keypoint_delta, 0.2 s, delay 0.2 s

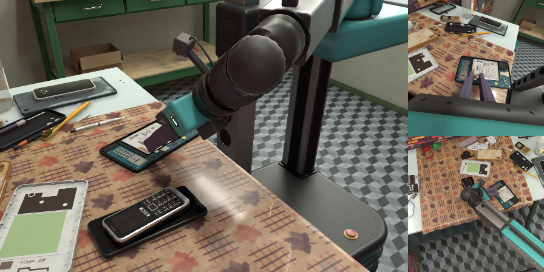R -85 351 575, -56 69 46, 63 0 77, 18. Camera 383, 0 51 86, 100 1 0

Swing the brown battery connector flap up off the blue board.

R500503500500500500500500500
